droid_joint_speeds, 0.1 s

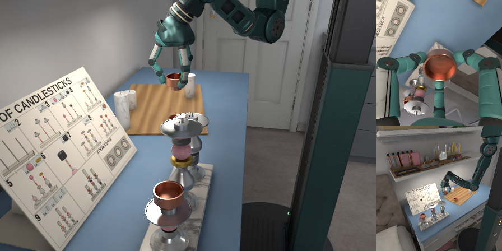R joints -52 7 117 -26 -91 -146, 340 259 1018, 0 0 -100, -98 -18 0, 52, tips 0 -33 152, 30 17 152, -30 17 152. Torso joints 835. Base. Camera 112 1040 1285, 21 -87 -45, -97 -24 1

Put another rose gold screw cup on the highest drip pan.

[-0.42, 0.42, -0.15, 0.03, -0.21, -0.24, 0.75, 0.000, 0.000, 0.000, 0.000, 0.000, 0.000, 0.001, 0.010, -0.001, 0.000, 0.000, 0.000, 0.00]
